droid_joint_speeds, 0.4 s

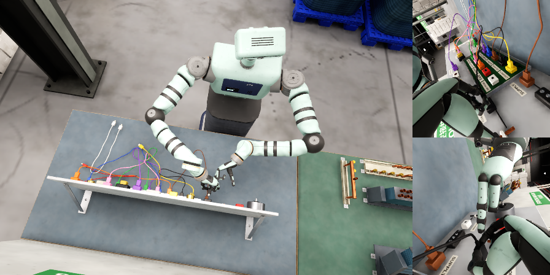R joints 74 48 -56 88 99 -59 -34, 610 -76 194, 50 0 -87, 0 100 0, 6, tips 15 26 91, 15 51 92, 5 37 53. L joints 91 43 -92 111 14 -60 41, 568 -19 209, 94 8 -34, -8 100 0, 60, tips 13 10 103, 13 -89 104, 5 -37 62. Torso joints 236. Base. Camera 764 -136 1290, -36 0 -93, -15 99 6

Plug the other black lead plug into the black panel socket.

[0.00, -0.01, 0.00, -0.01, 0.00, 0.00, 0.00, 1.00, 0.000, 0.000, 0.000, 0.000, 0.000, 0.000, 0.000, 0.000, 0.000, 0.00, 0.01, 0.00, -0.01, -0.01, 0.02, -0.01, 0.25, 0.000, 0.000, 0.000, 0.000, 0.000, 0.000, 0.000, 0.000, 0.000, 0.000, 0.000, 0.000, 0.000]
